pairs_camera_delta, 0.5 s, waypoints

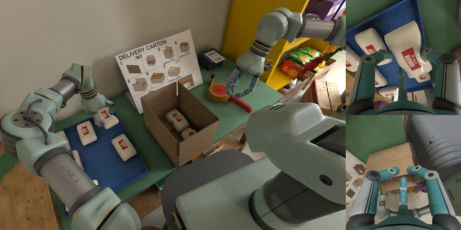R 223 -86 675, -33 76 56, -14 55 -83, 20, tips 0 -18 146, 16 9 147, -15 9 147. L -315 15 815, 2 63 78, 75 -52 40, 53, tips 0 45 147, 24 -17 146, -23 -17 146. Base. Camera 733, -2 -63 -78

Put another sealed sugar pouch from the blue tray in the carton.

R: position x=+0 y=+0 z=+0 thumb thumb_x=+0 thumb_y=+0 thumb_z=+0 index index_x=+0 index_y=+0 index_z=+0 middle middle_x=+0 middle_y=+0 middle_z=+0 | L: position x=+75 y=-30 z=-114 rotation rx=-4.1 ry=+0.1 rz=+3.5 grip=-1 thumb thumb_x=+0 thumb_y=-5 thumb_z=-1 index index_x=+3 index_y=+1 index_z=+0 middle middle_x=-3 middle_y=+1 middle_z=+0 | base forward=+0 left=+0 turn_left=+0.0
